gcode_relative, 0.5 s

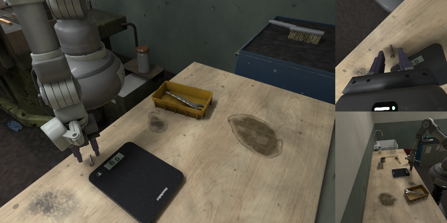R 59 -389 35, 0 0 -100, 95 30 0, 38. Camera 238 -812 528, 11 75 -65, 99 -15 -1

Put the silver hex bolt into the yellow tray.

G91 G1 X0.8 Y-1.8 Z-14.5 A0.0 B0.0 C-0.4 S38.2
